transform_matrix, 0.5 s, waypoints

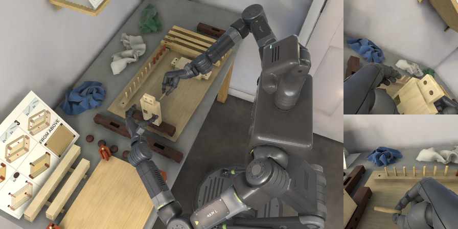R 464 -226 86, 28 63 -73, 91 -41 0, 0, tips 16 38 124, 17 55 126, 6 45 63, -10 43 56, -22 42 51. L 502 -39 171, -25 -93 -27, -97 26 1, 92, tips 15 7 124, 21 -100 125, 4 -100 125, -12 -101 122, -28 -101 104. Base. Camera 183 617 1223, 16 -53 -83, -97 -25 -3
right matrix: 0.298 0.914 0.275 0.464 0.664 -0.406 0.628 -0.226 0.686 -0.005 -0.728 0.086; gripper: 0.000; thumb: 0.016 0.038 0.124; index: 0.017 0.055 0.126; middle: 0.006 0.045 0.063; ring: -0.010 0.043 0.056; little: -0.022 0.042 0.051
left matrix: -0.064 -0.967 -0.248 0.502 -0.265 0.256 -0.930 -0.039 0.962 0.006 -0.272 0.171; gripper: 0.092; thumb: 0.015 0.007 0.124; index: 0.021 -0.100 0.125; middle: 0.004 -0.100 0.125; ring: -0.012 -0.101 0.122; little: -0.028 -0.101 0.104
base: 0.000 0.000 0.000

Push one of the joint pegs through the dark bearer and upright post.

right matrix: 0.298 0.914 0.276 0.464 0.663 -0.406 0.629 -0.226 0.686 -0.005 -0.727 0.086; thumb: 0.018 0.047 0.121; index: 0.018 0.046 0.123; ring: -0.010 0.042 0.057
left matrix: -0.072 -0.967 -0.246 0.492 -0.268 0.256 -0.929 -0.077 0.961 -0.001 -0.277 0.160; gripper: 0.091; ring: -0.012 -0.100 0.122
